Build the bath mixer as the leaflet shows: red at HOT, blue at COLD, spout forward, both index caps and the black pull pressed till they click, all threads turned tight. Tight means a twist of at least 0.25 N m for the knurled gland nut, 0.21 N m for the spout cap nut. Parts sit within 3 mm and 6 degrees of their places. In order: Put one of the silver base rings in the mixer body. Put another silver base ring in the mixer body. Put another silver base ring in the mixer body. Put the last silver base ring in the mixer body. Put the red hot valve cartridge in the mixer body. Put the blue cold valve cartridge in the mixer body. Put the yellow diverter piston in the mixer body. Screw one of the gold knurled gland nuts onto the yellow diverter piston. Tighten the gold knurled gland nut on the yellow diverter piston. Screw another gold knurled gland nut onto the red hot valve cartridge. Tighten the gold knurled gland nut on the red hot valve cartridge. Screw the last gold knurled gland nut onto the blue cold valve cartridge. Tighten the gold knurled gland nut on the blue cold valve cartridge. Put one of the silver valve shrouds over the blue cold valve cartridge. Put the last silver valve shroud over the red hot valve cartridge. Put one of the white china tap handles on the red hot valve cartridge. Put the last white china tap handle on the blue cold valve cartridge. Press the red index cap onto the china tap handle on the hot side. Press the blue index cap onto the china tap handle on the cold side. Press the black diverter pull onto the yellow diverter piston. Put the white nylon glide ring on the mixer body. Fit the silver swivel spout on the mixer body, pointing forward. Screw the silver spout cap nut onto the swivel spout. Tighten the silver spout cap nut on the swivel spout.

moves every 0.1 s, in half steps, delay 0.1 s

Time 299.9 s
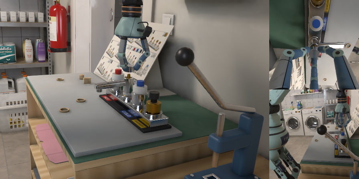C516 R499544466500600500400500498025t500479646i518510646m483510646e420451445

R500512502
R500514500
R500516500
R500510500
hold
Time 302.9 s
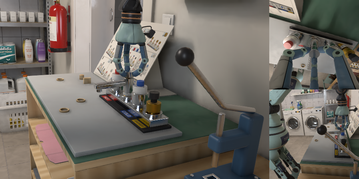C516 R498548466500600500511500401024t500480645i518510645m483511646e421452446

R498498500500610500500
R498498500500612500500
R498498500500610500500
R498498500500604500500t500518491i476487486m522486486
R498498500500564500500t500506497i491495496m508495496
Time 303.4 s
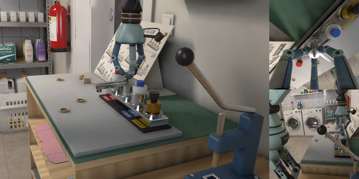C516 R498548466500600500420500440025t500480645i518510645m483510646e421452446

R498498500500524500500t500499500i501500500m499501500
Rt500497500i502502500m498502500
R500500500i502502500m498502500
hold
hold
R500500500500454500500m499500500
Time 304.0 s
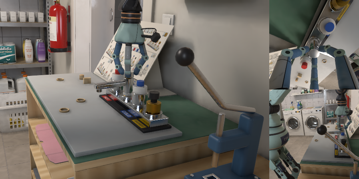C516 R498548466500600500410500457031t500476646i521511646m481512646e421452446

R500500500500408500500
R500500500498390500500
R500500500498386500500
R500500500500388500500m499501500
R500500500500388500500i501501500
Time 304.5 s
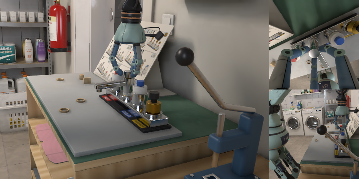C516 R498548466500600500464500407032t500476646i521512646m480512646e421452446

R500500500500390500500m499501500
R500500500500390500500t500498500m498500500
R500500500500388500500t500498501
R500500500500390500500t500498501
R500500500500388500500i501501501
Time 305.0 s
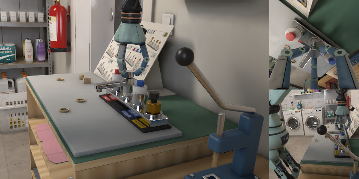C516 R498548466500600500563500423035t500475646i522512646m478513646e421452446

R500500500500390500500t500499500
R500500500500388500500
R500500500498388500500
R500500500498388500500
R500500500500390500500
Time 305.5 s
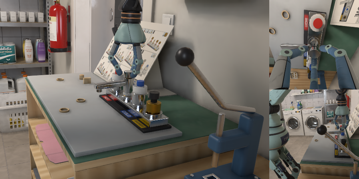C516 R498548466500600500599500517037t500473646i523513647m477513646e421452446

R500500500500388500500
R500500500500390500500
R500500500500390500500
R500500500500388500500
R500500500498388500500
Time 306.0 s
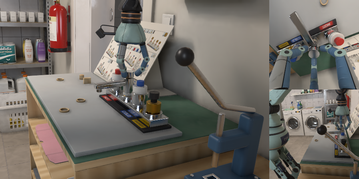C516 R498548466500600500535500594037t500473646i523513647m477513646e421452446

R500500500498388498500
R500500500500390500500
R500500500500390500500
R500500500500390500500
R500500500500392500500t500504500i495497499m503498500
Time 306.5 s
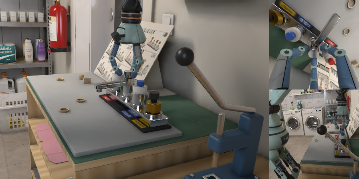C516 R498548466500600500435500576037t500473646i523513647m477513646e421452446

R500500500500390500500
R500500500500396498500t500504500i495497499m503498500
R500500500500436498500t500499500i496498500m504498500
Rt500499500i501500500
Ri501500500m501500500
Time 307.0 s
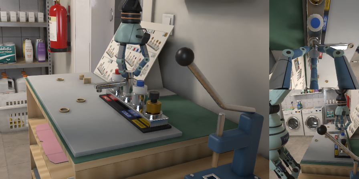C516 R498548466500600500400500498030t500476647i519511647m480511646e421452446

Rt500509497i491494495m509495496
Rt500514494i482490491m516491491
Rt500514494i482490491m516491491
R500498500500508500500t500516493i479488488m520489488
R500498500500546500500t500517492i478487487m521488487
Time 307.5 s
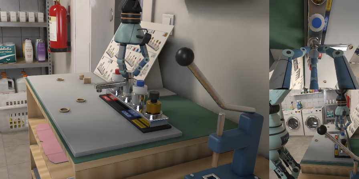C516 R498549466500600500400500497026t500478646i518510646m483510646e421452446

R500498500500588500500
R500498500500608500500t500518491i476486485m522487486
R500498500500610500500t500521490i474485483m525485484
R500498500502612500500t500523488i471483480m528484481
R500498498502612500500t500524487i470483479m529483479
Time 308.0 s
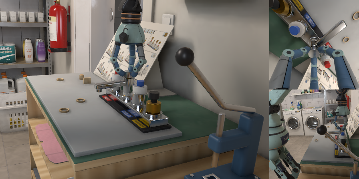C516 R498549466500600500432500573025t500479646i517510646m483510645e421452446

R498498498500612502500
R498498500500614502500
R498498500500610500500
R498498500500610500500
R498498500502610500500
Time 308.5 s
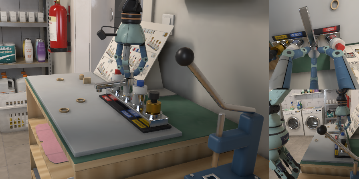C516 R498549466500600500530500595024t500479645i517511645m483510645e421452446

R498498500502610500500
R498498500500610500500
R498498500500612500500
R498498500502612500500
R498498500502612500500
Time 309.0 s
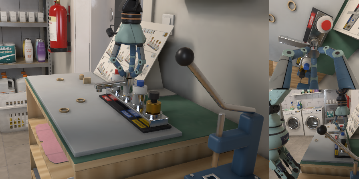C516 R499549466500600500597500522024t500480645i517511646m483510645e421453446

R498498500500612500500
R498498500500610500500
R498498500500610500500
R498498500502612500500
R498498502502612500500
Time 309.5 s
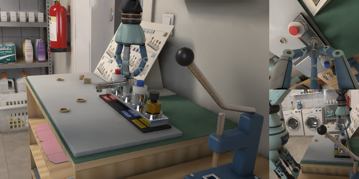C516 R498549466500600500567500426024t500480645i517511646m483510645e421453446

R498498502500610500500
R498498502500610500500
R498498500500612500500
R498498500500610500500
R498498502500612500500
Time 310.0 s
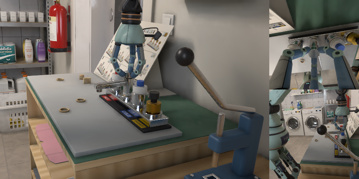C516 R498549466500600500469500405024t500479645i517510646m483510645e421453446

R500498502500612500500
R500498500500604500500t500518491i476486485m523487486
R500498500500564500500t500506497i491495496m508495496
R500498500500524500500t500499500i501500500m499500500
Rt500497500i502502500m497501500
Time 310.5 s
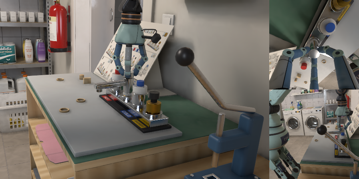C516 R498549466500600500410499457026t500479645i518511646m483510646e421453446

Ri502501500m498501500
hold
hold
R500500500500454500500t500501500
R500500500500406500500
R500500500500390500500
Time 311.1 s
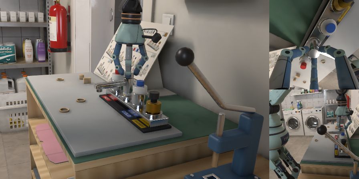C516 R498549466500600500416500445031t500476645i520512646m480512646e421453446

R498500500500390500500
R498500500500390500500
R500500500500390500500
R500500500500390500500
R500500500500390500500
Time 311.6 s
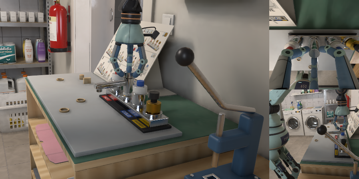C516 R498549466500600500506500400031t500477646i521512646m480512646e421452446

R500500500500388500500
R500500500500388500500
R500500500500390500500
R500500500500388500500
R500500500500390500500
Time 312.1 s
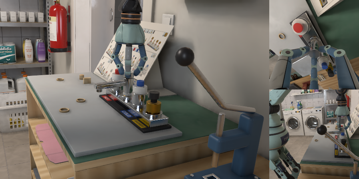C516 R498549466500600500590500455031t500477645i521512646m480512646e421452446

R500500500500388500500
R500500500498388500500
R500500500498390500500
R500500502500390500500
R500500500500390500500m501500499
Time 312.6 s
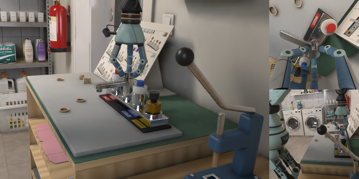C516 R498549466500600500583500556031t500477645i521512646m479512646e421452446

R500500500500390500500
R500500500500390500500
R500500500500388500500
R500500500500388500500m502500500
R500500500498388498500
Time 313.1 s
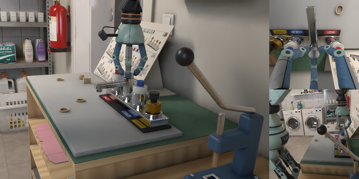C516 R498549466500600500493500600031t500477645i521512646m480512645e421453446

R500500500498388498500
R498498500500388500500
R500500500500390500500t500497501i497498500m498501501
R500500500500388500500
R500500500500396500500t500498501i497498501
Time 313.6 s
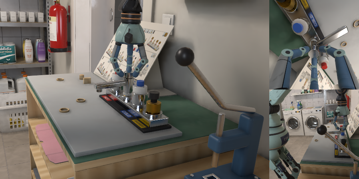C516 R498549466500600500410500544031t500476646i520512646m480512646e421452446

R500500500500436500500t500504499i495497498m505496498
R500500500500478500500t500515494i483490490m518489491
Rt500524488i473484480m528483482
Rt500518491i478486485m522488487
Rt500515493i480488488m520489489
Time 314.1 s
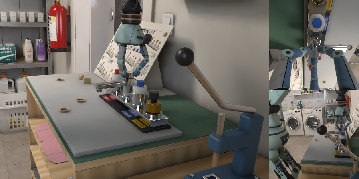C516 R498549466499600500400499495025t500478645i517510645m482510645e421453446

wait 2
Rt500516493i480487488
R500496502i479487487m521489488
hold
Rt500518491i477485485m522488486
Rt500520490i474484482m525486484
Rt500522488i472482479m528484481
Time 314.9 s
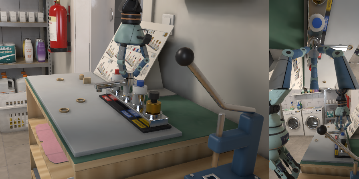C516 R498549466499600500400499495025t500478645i517510645m483510645e421453446

hold
R500496500500526500500
R500494500500570500500
R500494500500600500500
R500496500500608500500i470484479m526484482
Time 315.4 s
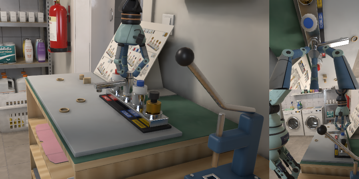C516 R498549466499600500405499530025t500478645i518509645m484511645e421453446

R500496500500612500500
R500496500500614500500
R500496498500610500500
R500496498500610500500
R498496498500612500500
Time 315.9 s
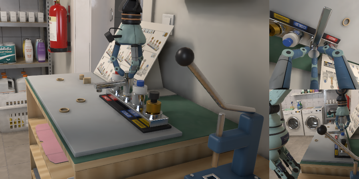C516 R498549466500600500478500597025t500479645i517509645m484511645e421453446

R498496498500612500500i470485479m526483481
R498496498500612500500
R498496500502612500500
R498496500502610500500
R498494500500614500500
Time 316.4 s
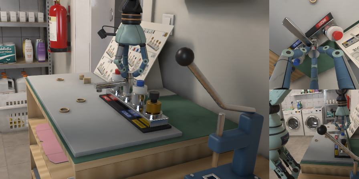C516 R499549466500600500573500568025t500479645i517510645m483511645e421453446

R498496500500614500500
R496496500500610500500
R496494500502612500500
R498496500502610500500
R498496502500610500500
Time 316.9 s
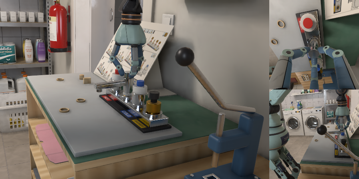C516 R499549466500600500595500469025t500479645i517510645m483511645e421453446

R498494502500610500500
R498494502502610500500
R498496502502612500500
R498496502500612500500
R498494502500612500500
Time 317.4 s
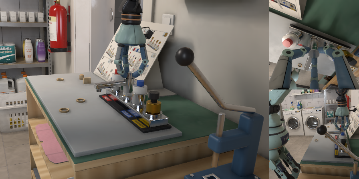C516 R498549466500600500522500402025t500479645i517510645m484511645e421453446

R498494502502612500500
R500496502502610500500
R500496502500612500500
R500494502500614500500
R500494502500586500500t500511495i484491491m514490492
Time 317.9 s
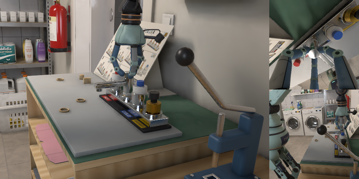C516 R498549466499600500425499433025t500479645i517510645m484511645e421453446

R500494502500542500500t500501500i499500500m501500500
Rt500498500i502501500m498501500
Rt500498500
R500498500500500498500
hold
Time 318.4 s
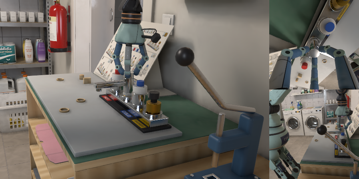C516 R498549466500600500409500458031t500476645i520512646m481512645e421453446

R500502500500500500500t500501500
hold
R500500500500492500500
R500500500500452500500i498499500
R500500500500408500500i498499499
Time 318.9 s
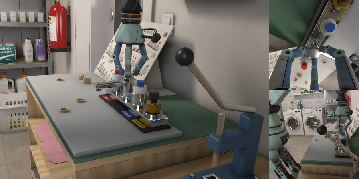C516 R498549466500600500410500456030t500477645i520512646m481512645e421452446

R500500500500388500500t500501499
R500500500500384500500
R500500500500386500500
R500500500498384500500
R500500500498386500500i498498499
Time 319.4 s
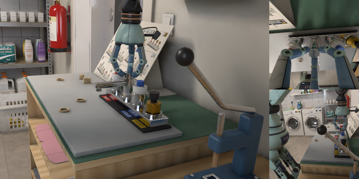C516 R498549466500600500498500400030t500477645i519512646m481512645e421452446

R500500500500384500500t500501500m502500499
R500500500500384500500i498497499
R500500500500386500500
R498500502500384500500
R498500500500386500500i496496499m502498500
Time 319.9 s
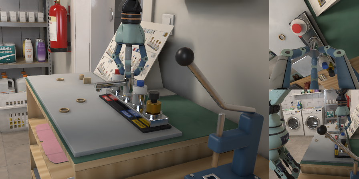C516 R498549466500600500588500452030t500477645i519512645m481512645e421452446

R500498500500384500500t500510496i485490492m515491493
R500498500498392500500t500519491i474484484m525485485
R500500500498434500500t500522489i471483480m529484481
R498498500500478500500
hold
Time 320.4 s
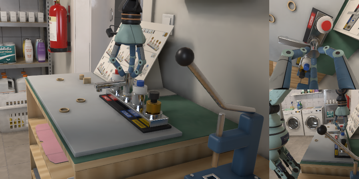C516 R498549466500600500594500533025t500480644i516511645m481510645e421453446

Ri474483481
R500496500
hold
R500496500500506500500
R500496500500542500500
R500496500500582500500
R498496500500600500500
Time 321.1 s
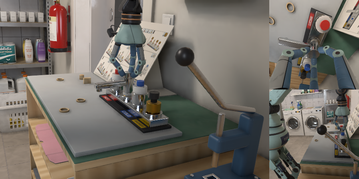C516 R498549466500600500598500521025t500480645i517510645m482510645e421453446

R498496500500606500500
R498494500500604500500
R498494500500606500500
R498494500500602500500
R498494500500604500500
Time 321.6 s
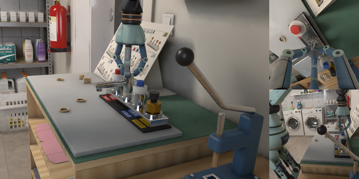C516 R498549466499600500573500432025t500480644i517510645m482511645e421453446

R498494500500604500500
R498494500500598498500
R498492500500560498500
R498492502500520500500i472486481
hold
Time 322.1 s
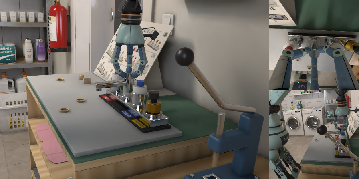C516 R498549466500600500497500400025t500480645i519509645m483511645e421452446

hold
R500494500500522500500i470487481m525482482
R500494500500540500500
R500494500500528500500
R500494500500510500500
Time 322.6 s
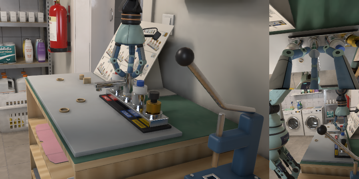C516 R498549466500600500481500402025t500480645i518509645m483511645e421453446

hold
hold
R498494500500522500500i470488481m525482481
R498494500500540500500
R500494500500528500500
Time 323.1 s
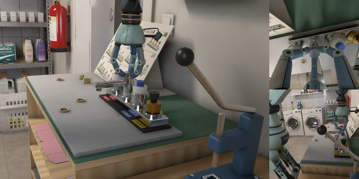C516 R498549466500600500471500404025t500480645i519509645m483511645e421452446

R500494500500510500500
hold
Ri469489481
R498494500500504500500
R498494500500520500500
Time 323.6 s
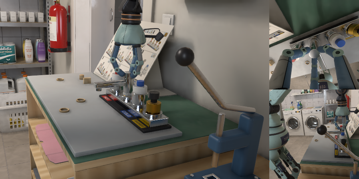C516 R498549466500600500459500409025t500480645i518509645m483511645e421453446

R500494500500532500500
R500494500500524500500i468490480m524480481
hold
hold
R498494500500514500500
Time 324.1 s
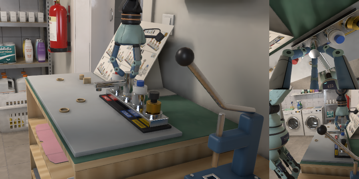C516 R498549466500600500446500416025t500480644i519509645m483512645e421453446

R498494500500524500500
R500494500500518500500
Ri467492480m523479481
hold
hold
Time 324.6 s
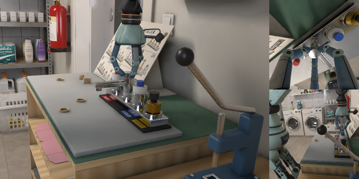C516 R498549466500600500437500422025t500480644i519509645m483512645e421453446

R498494500500514500500
R498494500500524500500m523478481
R498494500500518500500
hold
Ri466494480m522477481
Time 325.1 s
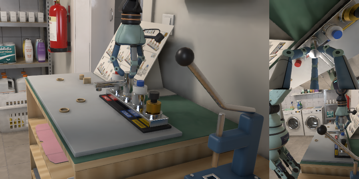C516 R498549466500600500430500429025t500480644i519508645m484512645e421453446

hold
R500494500500504500500
R498494500500514500500
R498494500500524500500
R498494500500520500500t501521489i465495480m521476481
hold
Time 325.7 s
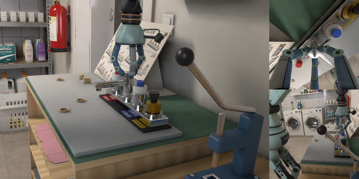C516 R498549466500600500424500434025t500480644i519509645m484512645e421453446

hold
Rt501516492i472492485m519483486
Rt500506498i490498497m506493497
Rt500499500i501500500m499500500
Rt500498500i501502500m498500500
hold
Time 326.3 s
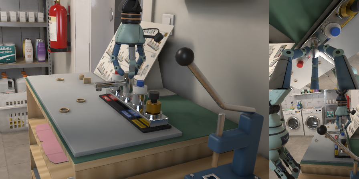C516 R498549466500600500422500437029t500478645i522508646m483513645e421452446

hold
hold
R500500500
Ri498500499
Rt500501499
hold
hold
Rt500502499
hold
R500502500i498500499
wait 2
